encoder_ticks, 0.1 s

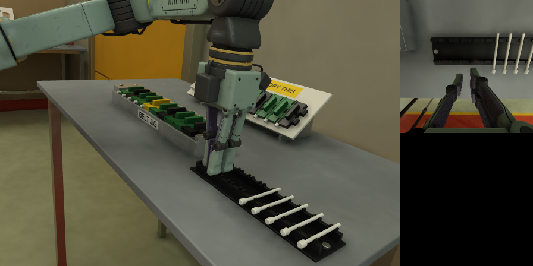R joints 0 109 85 95 70 94 -95, 559 -392 63, 0 1 -100, -1 -100 -1, 16. Torso joints 584. Base. Camera 243 -734 269, 59 73 -34, 80 -60 11
2047,3293,3012,3126,2844,3117,963,16,584,0,0,2048

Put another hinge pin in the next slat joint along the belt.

2131,3290,3038,3039,2855,3114,965,16,584,0,0,2048
